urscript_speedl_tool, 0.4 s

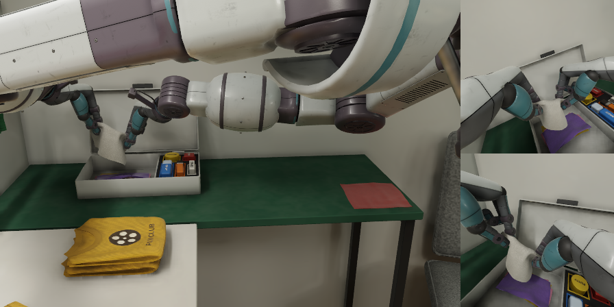R -291 402 1206, -52 85 9, -19 -22 96, 0, tips 22 49 154, 24 68 156, 9 56 79. L -372 353 1188, 33 92 23, -5 26 -96, 0, tips 20 -46 154, 25 -65 155, 9 -56 78. Base. Camera 519, 0 35 94, 100 1 0

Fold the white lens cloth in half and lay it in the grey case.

speedl(in_tool([-0.010, -0.001, -0.025, -0.06, -0.18, -0.01]), a=5) # right
rq_move(254) # right
set_thumb([0.000, 0.000, 0.000]) # right
set_index([0.000, 0.000, 0.000]) # right
set_middle([0.000, 0.000, 0.000]) # right
speedl(in_tool([-0.004, -0.005, 0.018, 0.01, -0.04, 0.00]), a=5) # left
rq_move(255) # left
set_thumb([0.000, 0.000, 0.000]) # left
set_index([0.000, 0.000, 0.000]) # left
set_middle([0.000, 0.000, 0.000]) # left
set_base([0.000, 0.000, 0.000])
